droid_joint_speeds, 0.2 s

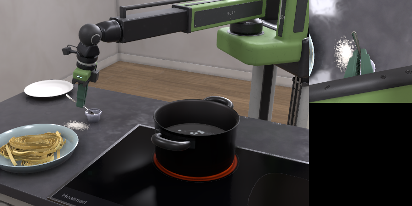R joints -22 269 -13 -86 51, 824 245 63, 16 -19 -97, -48 -87 9, 6. Torso joints 717. Camera 982 1586 624, -28 -88 -39, -95 31 0

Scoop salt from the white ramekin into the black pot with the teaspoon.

[0.08, 0.068, 0.23, -0.20, -0.12, 1.00, 0.000]
